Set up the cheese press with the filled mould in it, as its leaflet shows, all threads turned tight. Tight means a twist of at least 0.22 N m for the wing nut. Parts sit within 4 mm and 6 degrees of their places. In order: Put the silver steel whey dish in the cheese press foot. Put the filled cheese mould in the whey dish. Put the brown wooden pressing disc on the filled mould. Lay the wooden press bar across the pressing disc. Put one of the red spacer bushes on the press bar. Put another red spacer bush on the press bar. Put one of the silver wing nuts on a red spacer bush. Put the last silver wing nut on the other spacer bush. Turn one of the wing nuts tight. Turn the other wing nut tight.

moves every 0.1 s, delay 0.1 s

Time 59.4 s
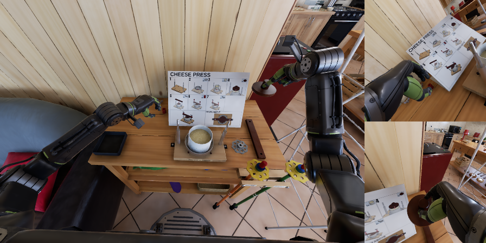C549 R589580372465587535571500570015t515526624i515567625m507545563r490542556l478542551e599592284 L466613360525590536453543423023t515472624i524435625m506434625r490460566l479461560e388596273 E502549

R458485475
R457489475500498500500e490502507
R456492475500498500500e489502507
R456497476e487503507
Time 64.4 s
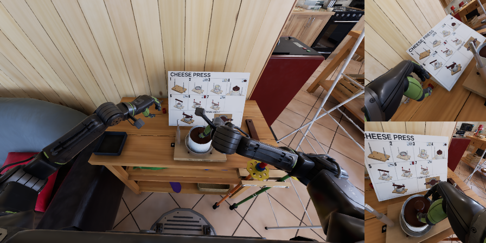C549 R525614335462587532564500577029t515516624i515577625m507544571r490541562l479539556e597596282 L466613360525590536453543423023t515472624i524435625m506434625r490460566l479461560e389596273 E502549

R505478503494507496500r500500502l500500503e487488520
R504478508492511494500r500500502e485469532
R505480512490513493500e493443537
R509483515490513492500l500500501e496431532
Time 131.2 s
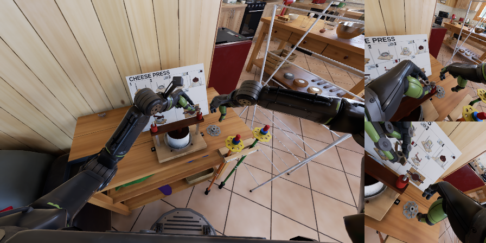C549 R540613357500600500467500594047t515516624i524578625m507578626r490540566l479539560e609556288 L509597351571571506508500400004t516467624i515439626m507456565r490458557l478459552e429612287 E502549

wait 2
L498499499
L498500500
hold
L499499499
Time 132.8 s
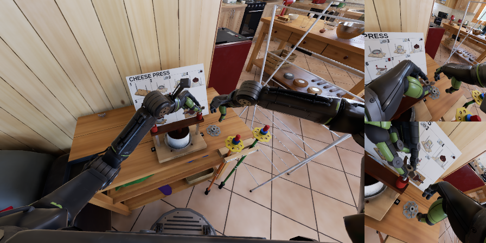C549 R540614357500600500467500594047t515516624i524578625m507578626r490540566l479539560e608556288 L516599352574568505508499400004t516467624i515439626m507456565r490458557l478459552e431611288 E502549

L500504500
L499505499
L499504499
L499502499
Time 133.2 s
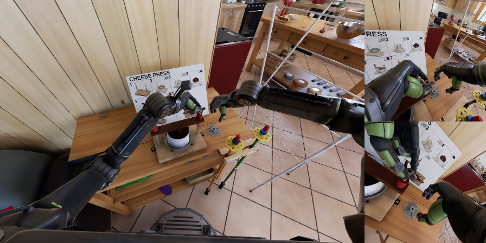C549 R540614357500600500467500594047t515516624i524578625m507578626r490540566l479539560e608556288 L517602352574568505508499400004t516467624i515439626m507456565r490458557l478459552e431612287 E502549

hold
hold
hold
L498504499
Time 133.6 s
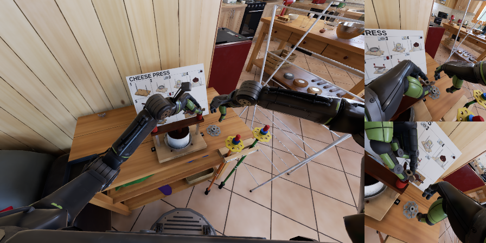C549 R540614357500600500467500594047t515516624i524578625m507578626r490540566l479539560e609556288 L517602352574567505508499400004t516467624i515439626m507456565r490458557l478459552e431612287 E502549

L499507499
L499505499
hold
L498499499
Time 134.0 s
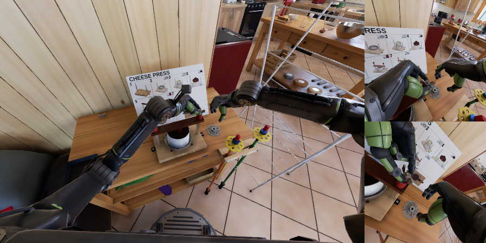C549 R540614357500600500467500594047t515516624i524578625m507578626r490540566l479539560e608556288 L517604352574568505508499400004t517467624i516440626m507456565r490458557l478459552e431613286 E502549

hold
Lt500495499i501505498
Lt500498500i500502500
L499498499t500501500i500499500
Lt500503500i499497500
L498498499t500505500i499495500
L495495499t499509500i499490500m500500502r500501504l500501502
L491491498t499507500i500493500l501503503
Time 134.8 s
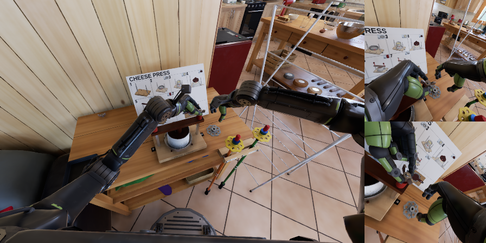C549 R540614357500600500467500594047t515516624i524578625m507578626r490540566l479539560e609556288 L516604352574568505508499400011t516471625i515436626m507456565r490458557l478459552e430613286 E502549

L487487498t499504500m500501507l500501503
L484485497r500500502
L482485498500499499500m500500505r500500502l500500502
L478488498500498500500
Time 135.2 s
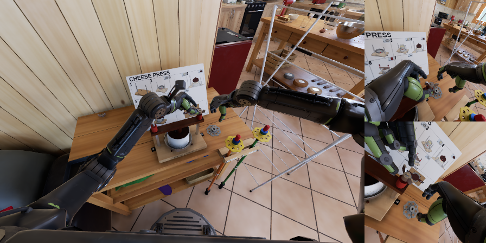C549 R540614357500600500467500594047t515516624i524578625m507578626r490540566l479539560e609556288 L511599351574567505508499400019t515477625i515430626m507457572r490459562l478460555e426611287 E502549

L467497500500495500500m500500502r500500502
L456505501500492500500m500500502r500500502l500500502
L451511502500491500500
L450511502500491500500r500500502e468502478
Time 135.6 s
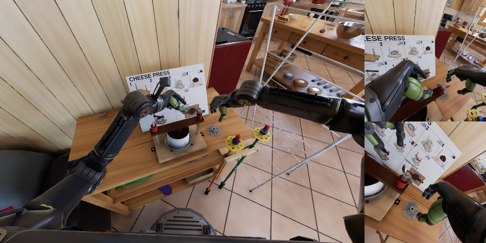C549 R540614357500600500467500594047t515516624i524578625m507578626r490540566l479539560e609556288 L495599352573567512517499401019t515477625i515430626m507457574r490459564l478461558e416612280 E502549

L450511503500491501500r500501501l501500501e469500478
L451511504500491501500l501500501e472499478
L452512505500491500500r500501501e475498477
L452512505499490500500
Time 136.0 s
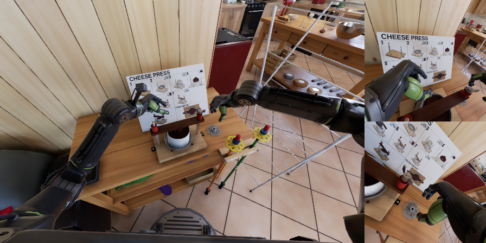C549 R540613357500600500467500594047t515516624i524578625m507578626r490540566l479539560e609556288 L474604355570568521530499405019t515477625i515430626m507457574r490459565l479461559e403612270 E502549

L452512505500490501500
L452512506500491501500
L452513506500491501500
L452513507500491500500
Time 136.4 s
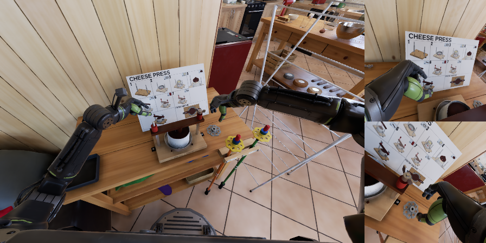C549 R540613357500600500467500594047t515516624i524578625m507578626r490540566l479539560e609556288 L453610358566569531543499410019t515477625i515430626m507457574r490460566l479461559e395610261 E502549

L453513507500491500500
L453512508500491501500
L453513509500491501500e489493489
L454513509500491500500
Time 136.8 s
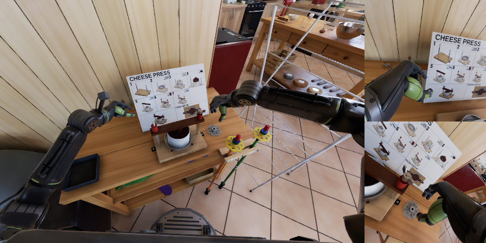C549 R540613357500600500467500594047t515516624i524578625m507578626r490540566l479539560e609556288 L432616362561569539555499416019t515477625i515430626m507457574r490460566l479461559e389608254 E502549

L454513509500491500500
L454513509500492501500
L454514510500492501500
L454514511500491501500
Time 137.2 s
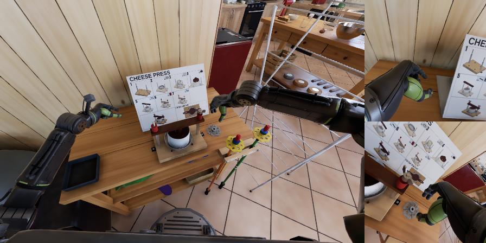C549 R540613357500600500467500594047t515516624i524578625m507578626r490540566l479539560e609556288 L411622366555570546565499424019t515477625i515430626m507457574r490460566l479461559e387606252 E502549

L454513511500491501500
L454513512500491501500
L455514512500491500500
L456515513500492500500
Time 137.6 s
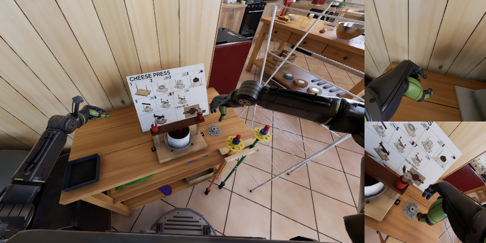C549 R540613357500600500467500594047t515516624i524578625m507578626r490540566l479539560e609556288 L391629372548570552574499433019t515477625i515430626m507457574r490460566l479461559e387605255 E502549

L456515513500492501500
L458514513500492501500
L466511510500493501500
L476507507500495501500
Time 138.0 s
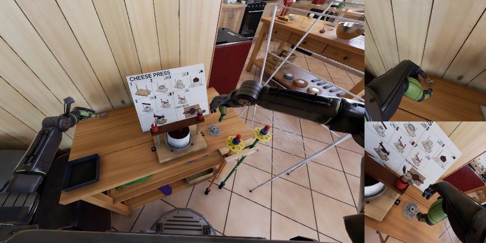C549 R540613357500600500467500594047t515516624i524578625m507578626r490540566l479539560e609556288 L372636378542570557581499441019t515477625i515430626m507457574r490460566l479461559e388603262 E502549

L487503503500497501500
hold
L501498499
hold
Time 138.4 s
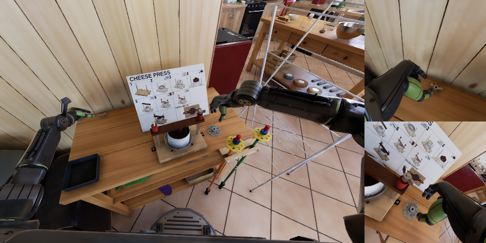C549 R540613357500600500467500594047t515516624i524578625m507578626r490540566l479539560e609556288 L367638380540571559583500444019t515477625i515430626m507457574r490460566l479461559e389602264 E502549

hold
hold
L502498499
L503497499
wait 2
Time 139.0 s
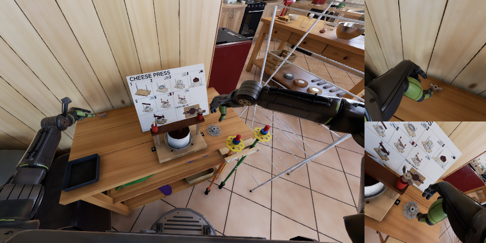C549 R540613357500600500467500594047t515516624i524578625m507578626r490540566l479539560e609556288 L367637380539571559583500444019t515477625i515430626m507457574r490460566l479461559e389603264 E502549

hold
L505504504500499500500
L509510510500498500500
L512515515500497500500
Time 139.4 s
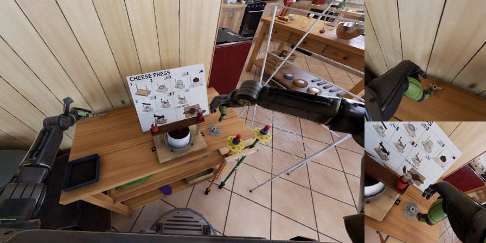C549 R540613357501600500467500594047t515516624i524578625m507578626r490540566l479539560e609556288 L369640382539571559584500446019t515477625i515430626m507457574r490460566l479461559e391604266 E502549

L513517516501497500500
L511517512500498500500
L506514507
L503511504500499500500
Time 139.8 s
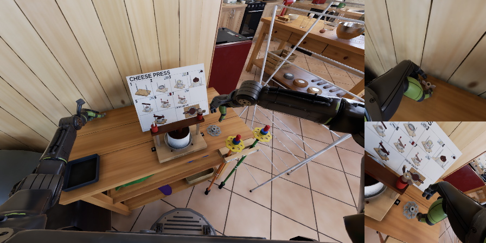C549 R540613357500600500467500594047t515516624i524578625m507578626r490540566l479539560e609556287 L372648387537571560585500448019t515477625i515430626m507457574r490460566l479461559e397605273 E502549

L503508502
hold
hold
L501498499
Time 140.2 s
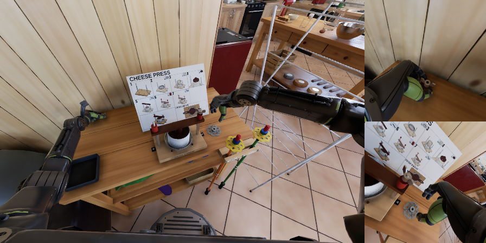C549 R540613357500600500467500594047t515516624i524578625m507578626r490540566l479539560e609556288 L373650388537571560586499448019t515477625i515430626m507457574r490460566l479461559e399606274 E502549

hold
Lt500494500i500506500
L500499500
L500500500t500494500i500506500
L501500500t499495500i500506500
L501500499t499495500i500506500
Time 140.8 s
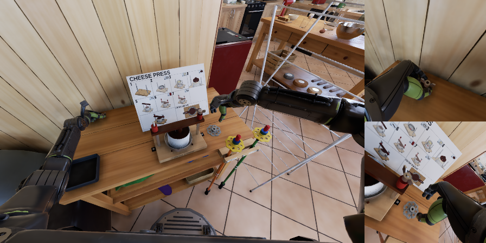C549 R540613357500600500467500594047t515516624i524578625m507578626r490540566l479539560e609556288 L373651389537571560586499448010t516471625i515436626m507457574r490460566l479461559e399605275 E502549

L501500499t500495500i501506500
L501501499i500502499
Lt500493498i501507498m500500499r500500499
L501502499t500488496i502512496m500500497r500500497l500500498
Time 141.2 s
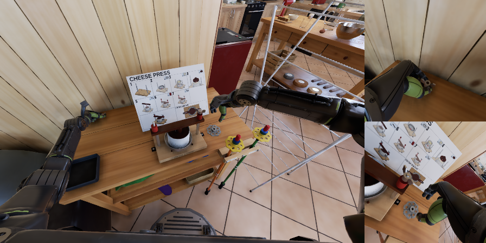C549 R540613357500600500467500594047t515516624i524578625m507578626r490540566l479539560e609556288 L373651389537571561586499448006t516469625i515439626m507457574r490460566l479461559e399605275 E502549

Lt500484495i503516495
L501500499t499485495m500500497r500500497l501500497
L501497499t499484495m500500497r500500497
L501493498m500500497l501499498
